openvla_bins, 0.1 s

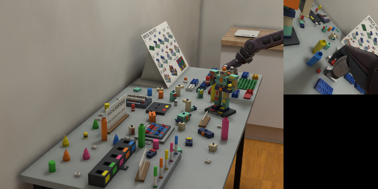R 412 -61 2065, -1 94 34, -96 -10 25, 15, tips 12 20 105, 13 59 106, 5 37 62, -9 34 55, -18 32 50. Base. Camera 1519, 1 -94 -35

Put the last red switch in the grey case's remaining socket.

128 130 129 127 126 127 47 128 128 128 128 128 128 128 128 128 128 128 128 128 128 128 128 128 128
